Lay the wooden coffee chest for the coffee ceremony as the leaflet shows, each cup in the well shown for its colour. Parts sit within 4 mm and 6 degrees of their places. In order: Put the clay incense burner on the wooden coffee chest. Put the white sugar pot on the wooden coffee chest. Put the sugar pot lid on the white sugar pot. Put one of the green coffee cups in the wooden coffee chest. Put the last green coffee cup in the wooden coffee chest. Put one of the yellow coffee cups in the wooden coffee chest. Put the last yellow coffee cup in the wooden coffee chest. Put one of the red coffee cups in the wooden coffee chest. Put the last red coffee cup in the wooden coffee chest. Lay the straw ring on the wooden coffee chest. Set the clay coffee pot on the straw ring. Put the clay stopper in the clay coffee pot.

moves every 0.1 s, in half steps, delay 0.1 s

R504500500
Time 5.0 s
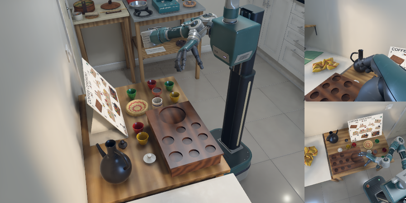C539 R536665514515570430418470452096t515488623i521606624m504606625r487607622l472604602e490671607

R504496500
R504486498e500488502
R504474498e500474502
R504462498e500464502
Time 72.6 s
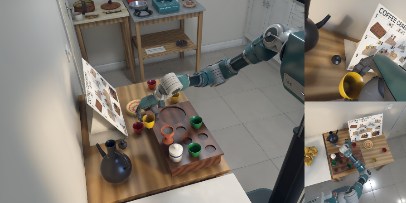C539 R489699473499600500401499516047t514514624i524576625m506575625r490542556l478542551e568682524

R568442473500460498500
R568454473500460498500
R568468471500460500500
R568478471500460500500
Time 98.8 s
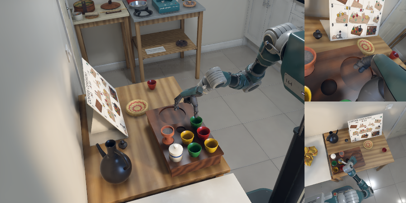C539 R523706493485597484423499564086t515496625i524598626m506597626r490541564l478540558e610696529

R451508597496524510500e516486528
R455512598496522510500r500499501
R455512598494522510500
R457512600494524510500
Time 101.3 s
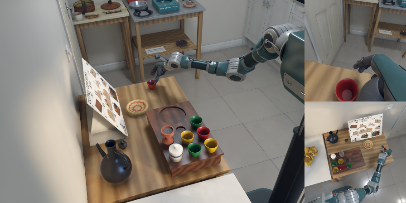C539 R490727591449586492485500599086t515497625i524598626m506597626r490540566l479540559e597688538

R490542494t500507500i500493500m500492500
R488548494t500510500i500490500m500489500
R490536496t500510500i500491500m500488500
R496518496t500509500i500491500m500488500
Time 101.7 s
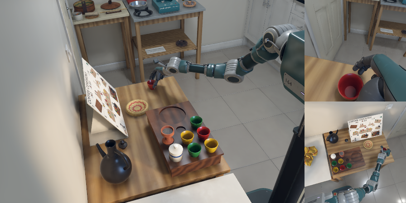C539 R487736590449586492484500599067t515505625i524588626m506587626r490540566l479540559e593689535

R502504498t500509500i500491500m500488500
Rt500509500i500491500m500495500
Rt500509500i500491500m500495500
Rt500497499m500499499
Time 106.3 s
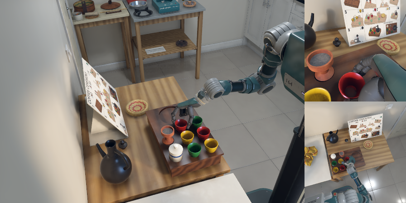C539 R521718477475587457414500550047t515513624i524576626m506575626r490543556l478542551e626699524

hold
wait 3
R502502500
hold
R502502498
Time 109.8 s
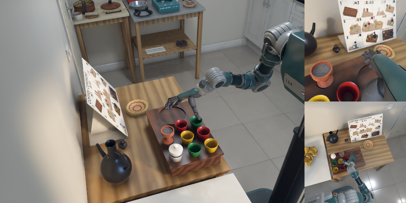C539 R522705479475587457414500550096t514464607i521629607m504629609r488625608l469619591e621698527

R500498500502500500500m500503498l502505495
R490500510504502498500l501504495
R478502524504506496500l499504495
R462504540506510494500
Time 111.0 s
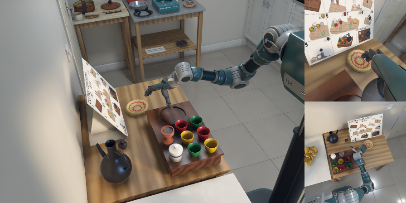C539 R490712514482597481433502574096t515464606i521629607m504630608r488631604l470624585e593693529

R435522571512518492500
R435526569512518492500
R435530567514518490500
R437536565514518492500
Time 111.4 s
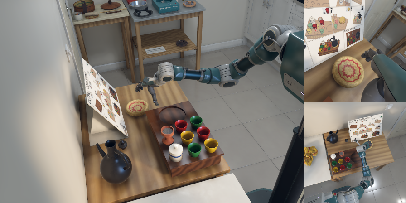C539 R476718530488599492443500582096t515464606i521629607m504630608r488631604l470624585e579688527

R441544561512516492500
R453550551510514494500
R464552536508510496500
R478546520506506498500
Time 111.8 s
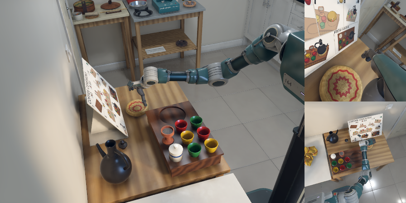C539 R466729541493600498451498587096t515464606i521629607m504630608r488631604l470624585e567682522

R490536508
R500520500
hold
hold
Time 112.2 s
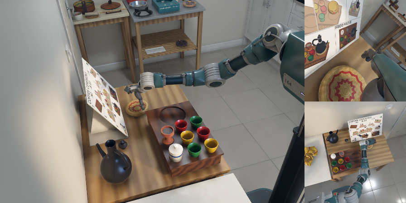C539 R465733542493600499451497587096t515464606i521629607m504630608r488631604l470624585e565682520

hold
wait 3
R502496498
hold
hold
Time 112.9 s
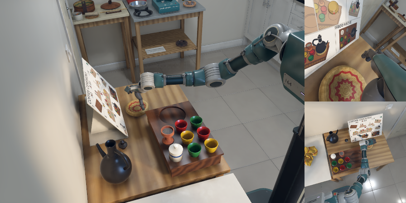C539 R465733542493600499451497587096t515464606i521629607m504630608r488631604l470624585e565682520

R504498498
hold
R504510498t500505505i500495505m500494505r500495505l502494506
R502532498t500511509i500489509m500489509r500489510l502490511
R502546496t500511509i500489509m500488509r500489510l502488511
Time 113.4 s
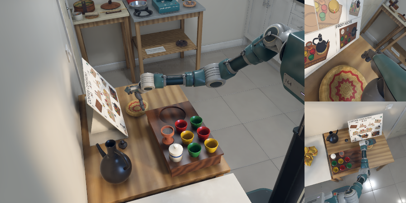C539 R465736541493600499451497587096t515468610i521625611m504626612r488627608l471618592e565682519

R502544496t500509507i500488509m500488509r500488509l500495505
R502530498t500506504i500493505m500495503r500494504l500496503
Rt500505503m500496503r500494504
Rt500500501i500499501m500500499r500495503l500497502
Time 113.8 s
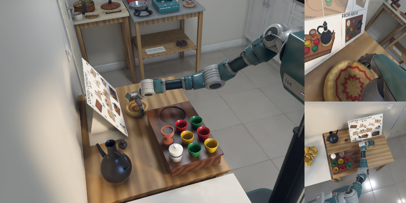C539 R464742541493600499451497587096t515475616i521617618m504616619r488616617l472611598e564682517

Rt500498498i500497501m500499500
Rt500501499i500494502m500498500
Rt500504500m500497501
Rt500507503i500493503m500494503r500498501l500498502
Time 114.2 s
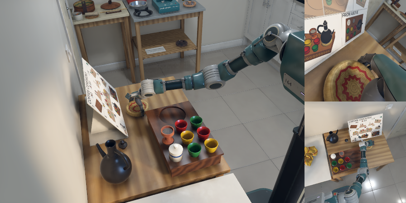C539 R465743541493600499451497587096t516476616i521616618m504615619r488612619l472609599e564682517

Rt499507503r500497501l500496503
Ri499492504
R502492500t498505502i499491504r500496501
R502480500t497504501
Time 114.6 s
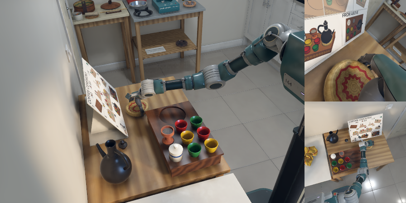C539 R465742541493600499451497587096t517478617i521616619m504616621r487612619l472605602e564682517

R506460498
R510442496
R516428490e512496526
R524416482500496500500
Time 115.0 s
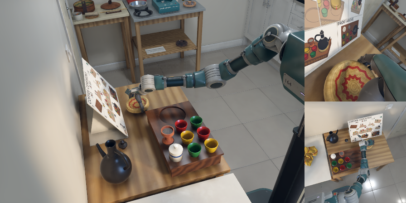C539 R466731540492600500451497587096t516478617i522616619m504616621r487612619l472605602e567683521

R538416470500494500500t496503501r502496501
R550420459500492500500
R563434449500490500500
R571450443498488498500
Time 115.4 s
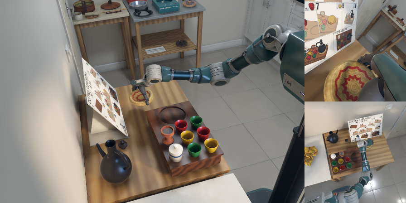C539 R476715532492600499446496584096t515477617i522615619m504615621r488612619l472605602e574685526

R577468437498488498500t497505501i498493503m501495501r501497501
R581482435500488498500
R581496433500488500500
R581506433500488500500e554520507
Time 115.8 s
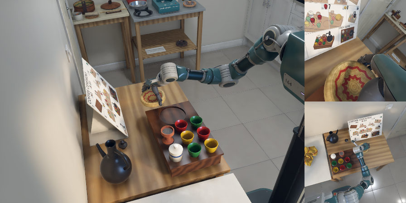C539 R492711519492600499439496579096t515478617i522616619m504616621r487612619l472605602e586691528

R577514437500488498500
R569518443500488498500t497503501m501494502r502495502
R557522451498490498500
R548524461498492498500
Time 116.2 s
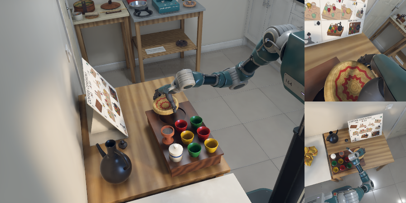C539 R506715507493600498433497574096t515477617i522615619m504615621r488612619l472605602e596694528

R536524472
R524522482500498500500t498504501i497493502m501495501r501494502
R514514488500498500500
R506506494
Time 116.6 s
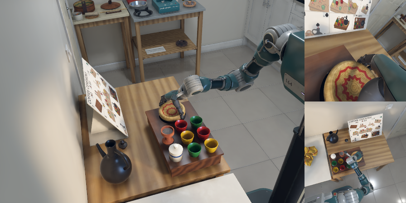C539 R512720502493600497431497572096t515477617i521615619m504615621r487611619l472605602e601696527

hold
hold
Ri500497502r502494502
R500500498t501506502i502496502m499497501r499503498l500502499
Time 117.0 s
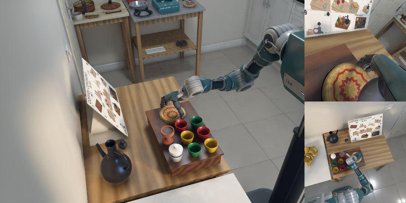C539 R511720502493600497431497572096t513481618i519609621m505611622r489607621l472605602e601696527

R496502498t502503501i502498501l500505497
R496506496t502504502i501496502m499497502r499501499l500503498
R498510498t501500500r500501500l501495503
R500512500i500496502m500497502r500502500
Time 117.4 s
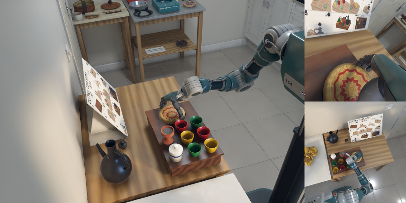C539 R510720502493600497431497572096t514482619i521608623m504610623r488610619l472605602e600696526

R502514500t500501500r500502500
R504516498i500497501m501497501
R502498498500500500500t499501501i499498501m501497501r500499500
Ri499498501
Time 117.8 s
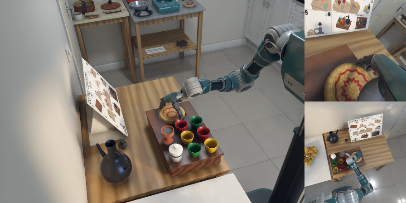C539 R510721502493600497431497572096t515480618i521609623m504611623r488611619l473601604e600696526

Rt499501500
Rt499503501i500497501m501496501l499500500
hold
hold
R506494498t500502501i500498501m500497501r500501500
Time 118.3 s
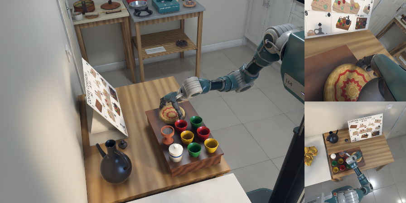C539 R510720502493600497431497572096t514480619i521607623m505610624r488610619l472600605e600696526

R506488498
R504490500t501500500
Ri500498501m499497501l500501500
Ri500505497m499504497r500501499l500510493
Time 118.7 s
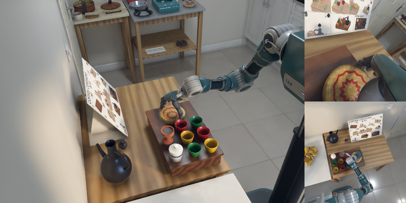C539 R510719502493600497431497572096t515481619i521605624m505607625r488611619l472600605e600696526

Rt501501501i500504498m499505497l500508495
Ri500502498
R498502500t500501501i500501499l500504498
R496502500i500506497
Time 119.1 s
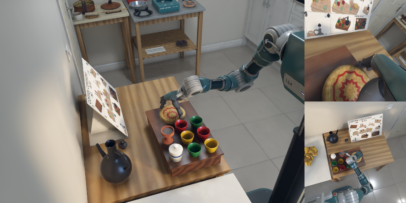C539 R510719502493600497431497572096t515481620i521604625m504612622r488612618l472608599e600696526

hold
Ri501507496
Rt500502500
R502498498i500501499
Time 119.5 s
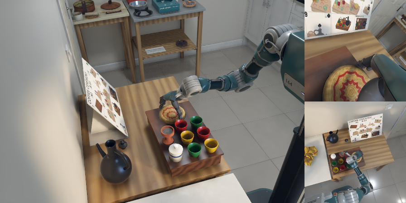C539 R509719502493600497431498572096t515481620i521607624m504612622r488612618l472609599e599696526

R502494498i500504497
R502488498i500501499
R502488500i500506497
Ri500501499
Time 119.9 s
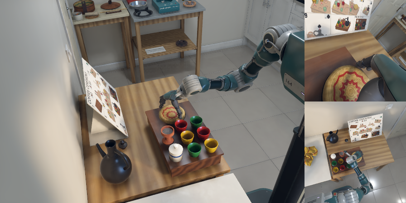C539 R509718502493600497431497572096t515482620i521605624m504612622r488612618l472609599e599696526

Rt500499500i500507496
Ri501506497
hold
R500500498
R496502498i500501499
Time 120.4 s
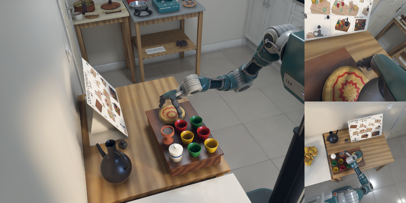C539 R509718502493600497431497572096t515481619i521608623m504612622r488612618l472609599e599696526

R494504500i500504497
R496506500i500501499
R500508498i500506497
R504508498i500501499
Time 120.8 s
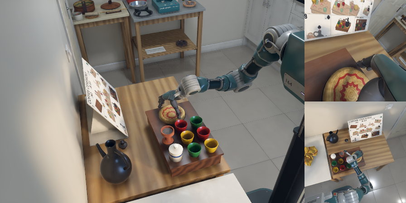C539 R508719502493600497431497572096t515481619i521606624m504612622r488612618l472609599e598696526

R504510498i500506497
R504512498i500501499
R502498498500500500500i500507496
Rt500502501i500501499
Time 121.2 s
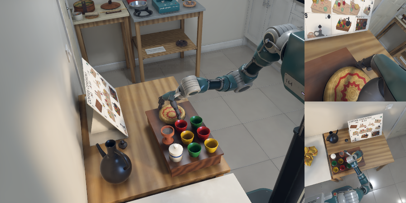C539 R508719502494600496431499572096t515481619i521605624m504612622r488612618l472609599e598696526

R502500500i500507496
Ri500501499
Ri501507496
Ri500501499
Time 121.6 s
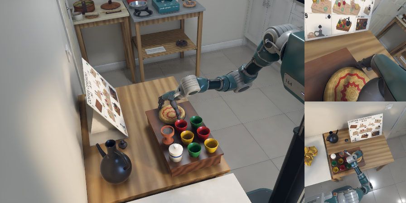C539 R508719502493600496431498572096t515482620i520605624m504612622r488612618l472609599e598696526

Ri501507496
R504496498i500501499
R504488498i500507496
Rt500501500i500501499
Ri500507496
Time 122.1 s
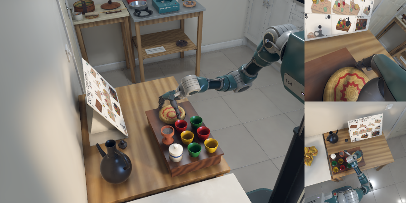C539 R508718502493600496431498572096t515482620i521606624m504612622r488612618l472609599e598696526

R502496500t500499500i500501499
Ri501507496
R502498498i500501499
Ri501507496
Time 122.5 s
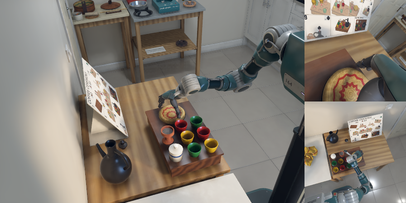C539 R508718502493600497431498572096t515481620i521605624m504612622r488612618l472609599e598696526

R500500498i500501499
R496502500i500507496
R494502500i500501499
R494504500i500507496
R498506498i500501499
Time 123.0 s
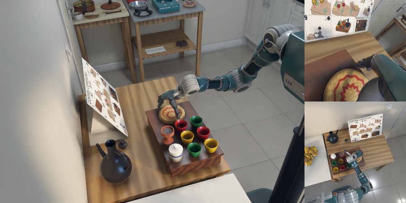C539 R507718503493600497431498572096t515481620i521605624m504612622r488612618l472609599e597696525

R502508498i501507496
R504508498i500501499
R504510500i501507496
R502514498i500506497
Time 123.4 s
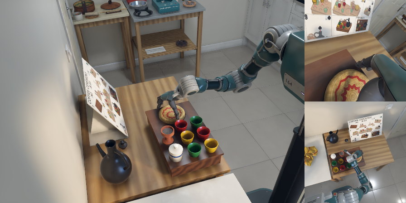C539 R506719503493600496431498572096t515481620i521605624m504612622r488612618l472609599e597696525

R502498498500500500500t500501499
R504498498502500500500i500501499
Ri500505497
Rt500501500i500501499
